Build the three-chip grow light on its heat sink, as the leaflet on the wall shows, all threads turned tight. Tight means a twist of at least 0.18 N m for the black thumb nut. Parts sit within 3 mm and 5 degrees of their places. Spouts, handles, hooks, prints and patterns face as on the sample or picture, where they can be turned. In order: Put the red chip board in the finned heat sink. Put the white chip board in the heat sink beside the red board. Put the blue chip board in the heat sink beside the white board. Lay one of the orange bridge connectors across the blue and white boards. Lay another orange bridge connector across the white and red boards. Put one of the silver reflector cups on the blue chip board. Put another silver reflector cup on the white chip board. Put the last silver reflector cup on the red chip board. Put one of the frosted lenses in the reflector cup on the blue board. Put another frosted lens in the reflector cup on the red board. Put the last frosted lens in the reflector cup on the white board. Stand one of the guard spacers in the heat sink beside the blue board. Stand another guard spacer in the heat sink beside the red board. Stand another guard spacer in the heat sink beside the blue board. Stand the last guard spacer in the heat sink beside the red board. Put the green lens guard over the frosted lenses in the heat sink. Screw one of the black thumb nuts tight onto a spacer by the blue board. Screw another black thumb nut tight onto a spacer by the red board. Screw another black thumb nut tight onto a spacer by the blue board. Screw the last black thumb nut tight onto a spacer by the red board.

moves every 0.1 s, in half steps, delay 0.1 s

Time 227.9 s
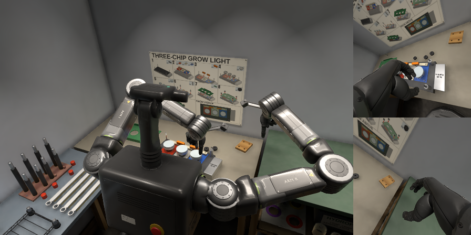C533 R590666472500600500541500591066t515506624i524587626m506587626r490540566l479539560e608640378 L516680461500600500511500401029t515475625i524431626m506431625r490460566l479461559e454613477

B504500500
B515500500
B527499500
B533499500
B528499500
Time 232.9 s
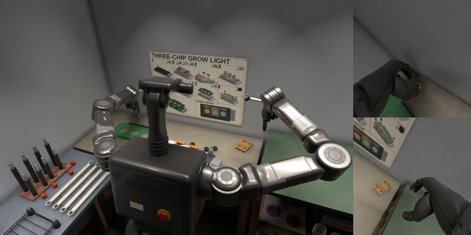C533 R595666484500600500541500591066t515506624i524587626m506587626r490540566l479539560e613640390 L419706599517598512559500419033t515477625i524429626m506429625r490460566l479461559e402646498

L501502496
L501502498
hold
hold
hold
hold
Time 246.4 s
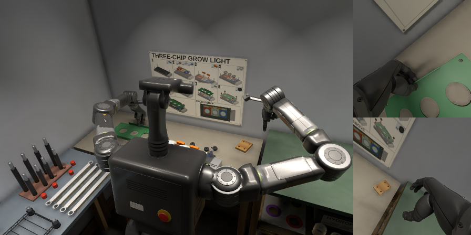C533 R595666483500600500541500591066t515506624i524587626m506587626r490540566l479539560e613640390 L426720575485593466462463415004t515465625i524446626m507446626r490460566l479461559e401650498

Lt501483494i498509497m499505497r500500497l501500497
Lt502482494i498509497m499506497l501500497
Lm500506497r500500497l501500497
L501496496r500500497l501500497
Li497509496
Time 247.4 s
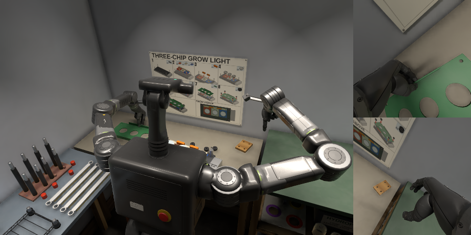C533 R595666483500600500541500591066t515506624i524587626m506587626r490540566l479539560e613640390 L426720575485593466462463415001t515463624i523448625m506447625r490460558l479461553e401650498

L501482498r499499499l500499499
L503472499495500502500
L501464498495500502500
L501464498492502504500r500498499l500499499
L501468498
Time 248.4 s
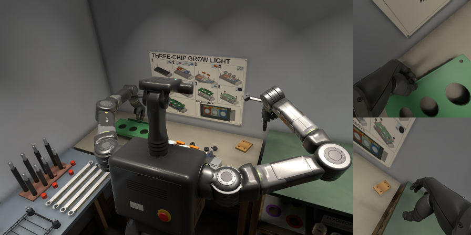C533 R595666483500600500541500591066t515506624i524587626m506587626r490540566l479539560e613640390 L426711575483591461462458418001t515464625i523448625m506447625r490457556l478458551e405647499

hold
L499496497
hold
hold
L501480496
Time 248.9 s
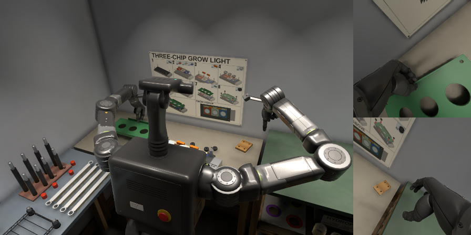C533 R595666483500600500541500591066t515506624i524587626m506587626r490540566l479539560e613640390 L426711575483591461462458418001t515464625i523448625m506447625r490457556l478458551e405647499

L502460494
L514430484
L528414470
L553420449499502502500e469448480
L570442432t502482493i499509497e469456480
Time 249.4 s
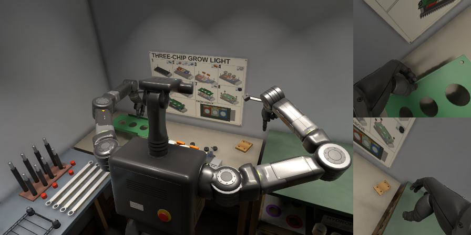C533 R595666484500600500541500591066t515506624i524587626m506587626r490540566l479539560e613640390 L429700572483591462462458418002t515464625i523448625m506446625r490457556l478458551e402641498

L581466419497504501500e476466485
L583478418e483476488
L585486418496504501500e495480492
L588486417e505482498
L588484417497504501500e513480500
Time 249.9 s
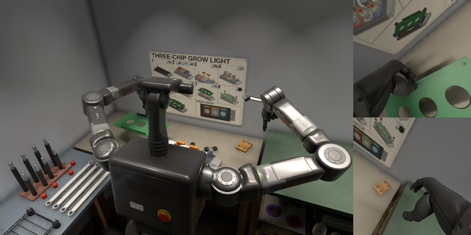C533 R595666483500600500541500591066t515506624i524587626m506587626r490540566l479539560e613640390 L448691554481591462460458419001t515464624i525448626m507446625r490457556l478458551e395633494

L588482417
L585484418498504499500
L586484416
L585484418497504501500e540478508
L586482416e552474510
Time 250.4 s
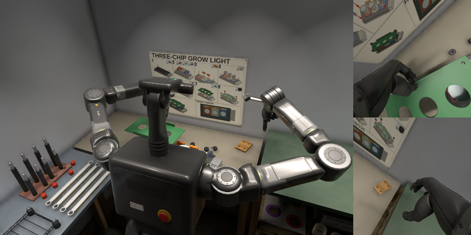C533 R595666483500600500541500591066t515506624i524587626m506587626r490540566l479539560e613640390 L469688534480590462458457420001t515464624i525448626m507446625r490457556l478458551e399628495

L586484416497504501500e556474510
L585484418e559476509
L585484418497504501500i497509496m499505498e566474507
L582490421
L566510435
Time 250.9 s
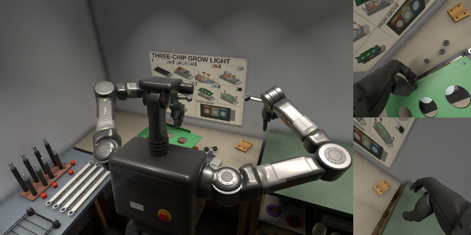C533 R595666483500600500541500591066t515506624i524587626m506587626r490540566l479539560e613640390 L491685513478590462456456421001t515464624i524448626m507446625r490457556l478458551e413622497

L547530453498502499500
L522536476
L505526491
L498514499
L498506499
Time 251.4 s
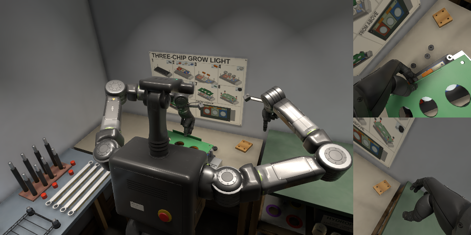C533 R595666483500600500541500591066t515506624i524587626m506587626r490540566l479539560e613640390 L502691503477590462455456422001t515464624i524448626m506446625r490457556l478458551e423623498

L499502497
hold
L496500499
hold
hold
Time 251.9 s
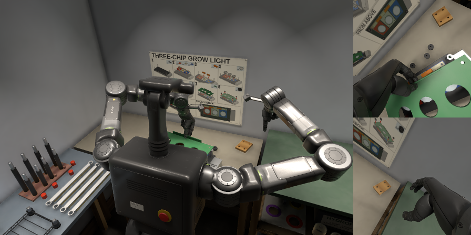C533 R595666483500600500541500591066t515506624i524587626m506587626r490540566l479539560e613640390 L502692503478590462455456422001t515464624i524448626m506446625r490457556l478458551e423624499

L498496499
hold
hold
Lt503482493i497510496
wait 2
L501498509499498502500
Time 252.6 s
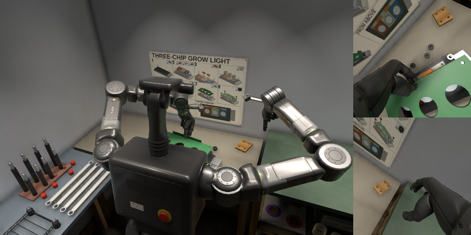C533 R595666483500600500541500591066t515506624i524587626m506587626r490540566l479539560e613640390 L502692503478590462455456422001t515464624i524448626m506446625r490457556l478458551e423624499

L504500518
L507502526501496503500
L509502527501496503500e519498501
L506504519
L503506510
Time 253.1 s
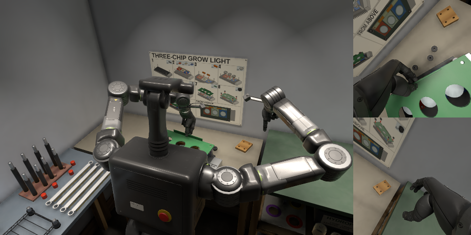C533 R595666483500600500541500591066t515506624i524587626m506587626r490540566l479539560e613640390 L504693508477590462457456421001t515464624i524448626m506446625r490457556l478458551e426624499

L499506502
L498504499
hold
hold
hold
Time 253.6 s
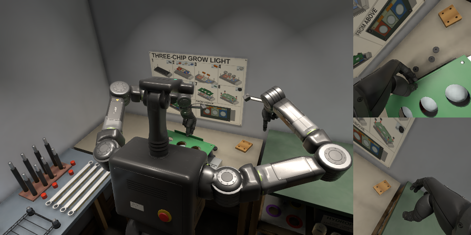C533 R595666483500600500541500591066t515506624i524587626m506587626r490540566l479539560e613640390 L504695509477590462458456421001t515464624i524448626m506446625r490457556l478458551e427625499

L496498499500500500500
L497498497501500498500
L497500497
L496502499
L498504499
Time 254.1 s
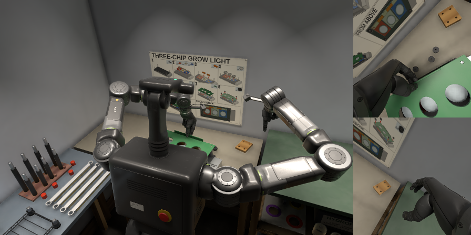C533 R595666483500600500541500591066t515506624i524587626m506587626r490540566l479539560e613640390 L504695509478590463457457421001t515464624i524448626m506446625r490457556l478458551e426625499

L498504499
L498502499
L496500499
hold
hold
hold
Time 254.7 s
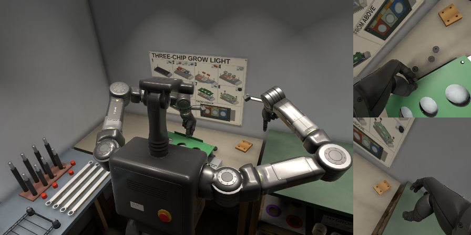C533 R595666483500600500541500591066t515506624i524587626m506587626r490540566l479539560e613640390 L504697509478590463457457421001t515464624i524448626m506446625r490457556l478458551e426626500

L498502499
L500506500
L500510500
L498510499
L498510499
L499508497
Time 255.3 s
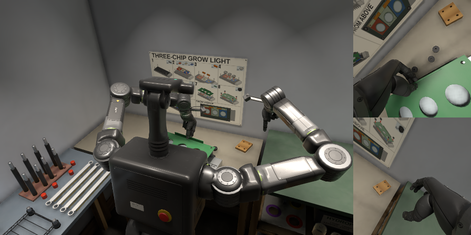C533 R595666483500600500541500591066t515506624i524587626m506587626r490540566l479539560e613640390 L504699509478590463457457421001t515464624i524448626m506446625r490457556l478458551e427627500

hold
L496500499
Lt503482493i497511495
hold
hold
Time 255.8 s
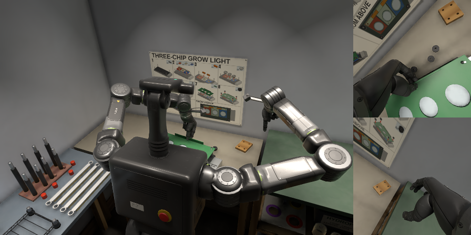C533 R595666483500600500541500591066t515506624i524587626m506587626r490540566l479539560e613640390 L504701509478590463457457421001t515464624i524448626m506446625r490457556l478458551e427628500

Rt500499500i499501500m500499500
Rt500495501i498506501m499488496
Rt500489500i495513500m499469482
Rt500485499i493515498m499462463
Rt500487498i493512497m500471460
Ri498506498m500489471
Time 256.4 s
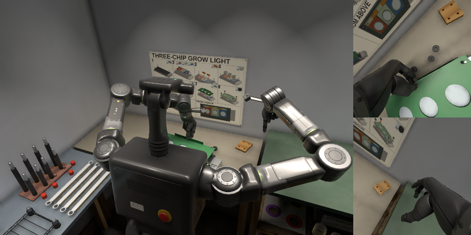C533 R595666483500600500541500591067t515496625i519599626m505556607r490540566l479539560e613640390 L504701509478590463457457421001t515464624i523448625m506446625r490457556l478458551e427628500

Ri498503499m501496488
Rm501498493
Ri499500500m501499496
hold
Rt500503501i500497501 Lt503483494m500504499
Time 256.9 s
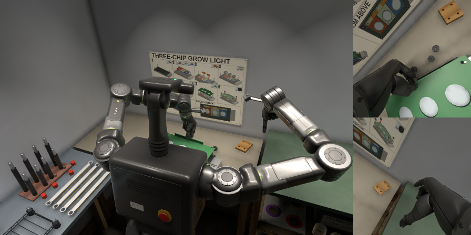C533 R595666483500600500541500591072t515488623i515606623m506543576r490540566l479539560e613640390 L504701509478590463457457421001t515464624i523448625m506446625r490457556l478458551e427628500

R489502502500498500500t500510501i500488502 L498498499500502500500t501492497i499505498m500502499
R478512507500494500500t500511501i500483502 L498496499t500501500i500499500m500499500
R460526515500490500500t500512500i500485501
R445538522500486500500t500511500i500489500 Lt500501500i500498500m500498500
R435546527500482500500t500512500i500489500 L498494499t500501500i500498500m500497500
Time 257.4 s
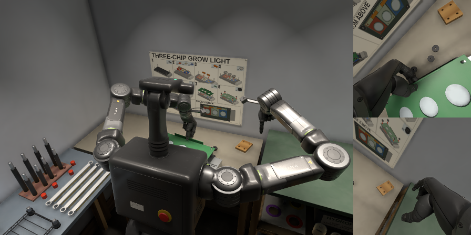C533 R590669486500600500536500593049t515502624i515588626m506544575r490540566l479539560e613641392 L504700509477590463457457421005t515466625i524446626m506445625r490457556l478458551e427628500

R432550528500482500500t500513500i500489500 Lt500503500i500497500m500496500
R432550528500482500500t500512500i500494500 L496484499t500507500i500491500m500493500r500500503l500501501
R432550528500482500500t500509500i500495500 L494470500501500498500t500505500r500501504l501502505
R432550528500482500500t501500500i500495500m500500499 L474454507506498496500t500501500m500496500r500502507l500502504
R430550530503482499500t501504499i501490498m500500497r500500498l500500498 L442446519514496492500l501502504e429472485
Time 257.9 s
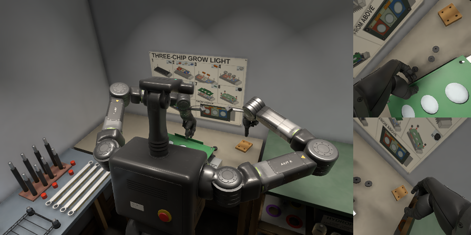C533 R574682493500600500521501598027t515518624i515576626m506544575r490540566l479539560e611645401 L504697509478590463456457421019t515472625i524438625m506438625r490458559l478460554e426626500

R430550528503482499500t500501500i500499500m500500499r500500501l500499500 L410448531522494487500r500500503l500501504e392474475
R430548528500482500500t500504500i500498500r501500500e480516548 L391460537527494484500r500500502e371488468
R432548528500482500500t499500501i499504501m500500502r500500501l500500501e478516549 L386470539527494484500r500500502l500499503e368508460
R433548531500482500500m500500501 L386472539529494485500l501500502e370520453
R434552529500482500500t500499500 L388474540528494487500e375532446
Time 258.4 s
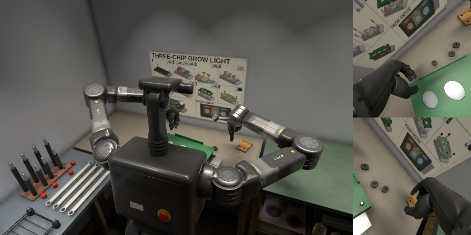C533 R557695500500600500506500600023t515520625i515572626m506543574r490540566l478539560e606649413 L481687519491598482457479412018t515470625i524437626m506437625r490459565l478461559e400623493

R436548530502482501500 L393474537526494486500r500501501e386538439
R435550525502482501500 L412488530521496490500e411534446
R440548525500482500500 L447508517515498495500
R457542518500486500500 L476516506507498498500
R479530510
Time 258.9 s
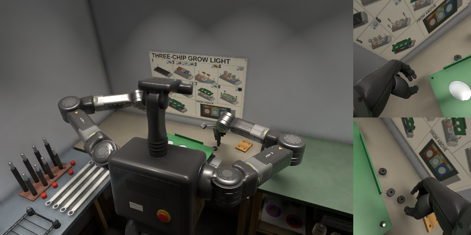C533 R541708508501600499490501599024t515519625i515574626m506543574r490540566l478539560e599656425 L460685527500600500459500409018t515470625i524437626m506437625r490460566l479461560e376631480

R498518499
R501508496
R501504496 L501498496
R501502498
hold
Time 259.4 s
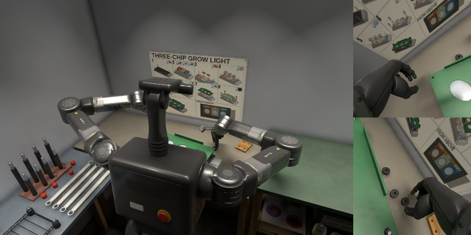C533 R540712508500600500489500599024t515519624i515574626m506543574r490540566l478539560e598659427 L460686527500600500460500409018t515470625i524437626m506437625r490460566l479461560e375632480

hold
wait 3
L503498497
R503498497
hold
hold
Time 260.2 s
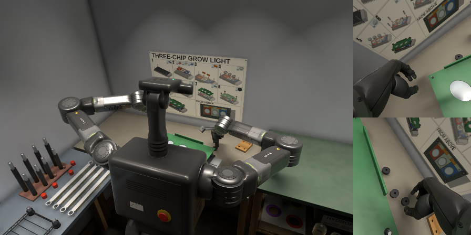C533 R540713508500600500489500599024t515519624i515574626m506543574r490540566l478539560e598659427 L460686527500600500460500408018t515470625i524437626m506437625r490460566l479461560e375632480

hold
R501510498
R501522498
R499530497
R499528497
R501520498
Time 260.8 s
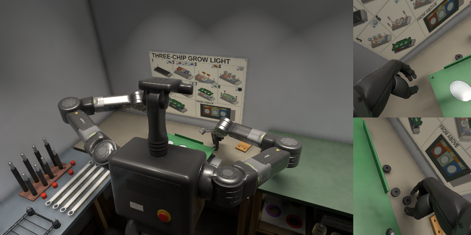C533 R540716508500600500489500599024t515519624i515574626m506543574r490540566l478539560e597661427 L461686527500600500460500408018t515470625i524437626m506437625r490460566l479461560e375632480

R501510498
hold
hold
hold
Rt500506500i500494500
hold
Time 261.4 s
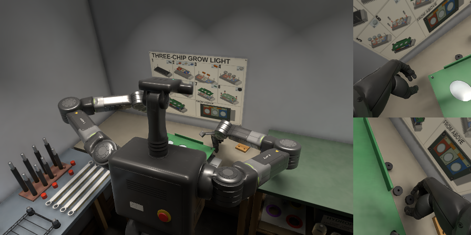C533 R540719508500600500489500599024t515520625i515574626m506543574r490540566l478539560e597662427 L461686527500600500460500408018t515470625i524437626m506437625r490460566l479461560e375632480

Ri500494500
Rt500505500i500493500
Rt500504500i500494500
Rt500502500i500498500
Rt500504499i501495498
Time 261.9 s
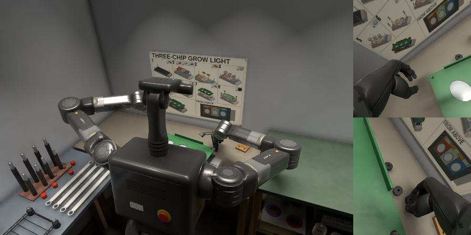C533 R540719508500600500489500599014t515526625i515566626m506543574r490540566l478539560e597662427 L461686527500600500460500408018t515470625i524437626m506437625r490460566l479461560e375632480

Rt500509498i501490497m500500497r500501498l501500498
Rt501512497i502487496r500500497
Ri502489497m500500497r500500497l501501497
Rt501513497i502488497m500500497r500500497
Rm500500497r500500497l501500498
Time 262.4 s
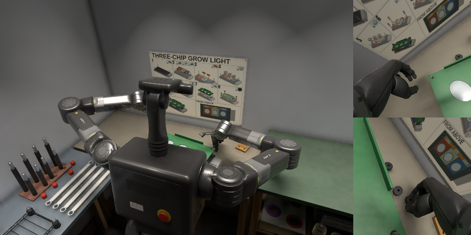C533 R540719508500600500489500599013t515527625i515564625m507544571r490540563l479540557e597662427 L461686527500600500460500408018t515470625i524437626m506437625r490460566l479461560e375632480

Rm500500497r500500497l500500498
hold
Rm500500497r500501497l500500498
R501496498
R501484496m500500497r500501497l500501498
R500468494
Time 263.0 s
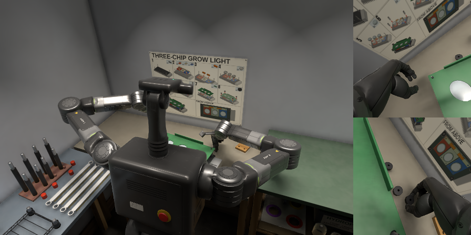C533 R540719508500600500489500599013t515527625i515564626m507544566r490541558l479540553e597662427 L461686527500600500460500408018t515470625i524437626m506437625r490460566l479461560e375632480

R495442479501494503500m500501498r500501498l500501498
R486424463501486503500
R481412446500482500500 L501496496
R478410439500478500500m500501499r499502499l500501499
R479412435500478500500
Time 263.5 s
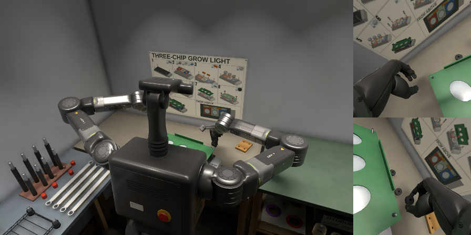C533 R537703501500600500480500598013t515527625i515564626m507545564r490542556l478541551e600656423 L461686527500600500460500408018t515470625i524437626m506437625r490460566l479461560e375632480

R478416437500478500500
R481436446498480499500
R487460461498484499500
R494488476
R497502490
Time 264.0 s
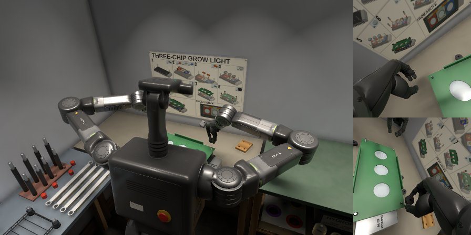C533 R532688488500600500464500593014t515527625i515564626m507546563r489543555l478542551e604647418 L461686527500600500460500408018t515470625i524437626m506437625r490460566l479461560e375631480

R499508497499500502500
R501506498
R501502498
R501502498
hold
